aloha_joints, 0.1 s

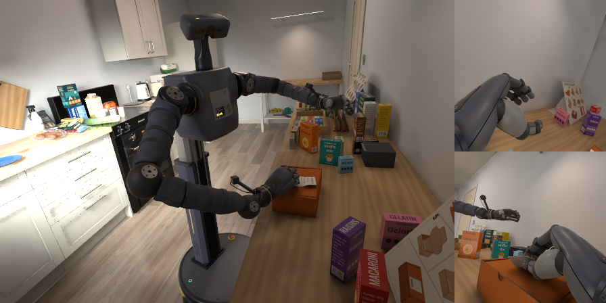R joints 48 55 -89 100 25 41 57, 434 -59 964, -3 91 -41, 49 38 79, 0, tips 15 41 124, 21 54 126, 4 52 125, -13 47 121, -27 50 110. L joints -9 80 -6 114 15 16 112, 513 271 1117, 32 -87 -37, -87 -12 -47, 44, tips 15 -17 124, 21 -76 125, 4 -76 125, -12 -77 121, -27 -79 109. Torso joints 744. Base. Camera 765 -801 1401, -58 72 -38, 80 59 -10
[-0.151, 1.393, -0.101, 1.998, 0.261, 0.271, 1.949, 0.46, 0.015, -0.017, 0.124, 0.021, -0.076, 0.125, 0.004, -0.076, 0.125, -0.012, -0.077, 0.121, -0.027, -0.079, 0.109, 0.845, 0.956, -1.558, 1.742, 0.434, 0.719, 0.992, 0.00, 0.015, 0.041, 0.124, 0.021, 0.054, 0.126, 0.004, 0.052, 0.125, -0.013, 0.047, 0.121, -0.027, 0.050, 0.110, 0.744, 0.000, 0.000, 0.000]

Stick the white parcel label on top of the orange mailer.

[-0.148, 1.393, -0.104, 1.997, 0.260, 0.271, 1.950, 0.46, 0.015, -0.017, 0.124, 0.021, -0.075, 0.125, 0.004, -0.077, 0.125, -0.013, -0.078, 0.121, -0.027, -0.079, 0.109, 0.939, 0.969, -1.635, 1.770, 0.377, 0.625, 1.118, 0.00, 0.016, 0.045, 0.123, 0.021, 0.051, 0.125, 0.004, 0.050, 0.124, -0.013, 0.048, 0.122, -0.027, 0.050, 0.110, 0.744, 0.000, 0.000, 0.000]
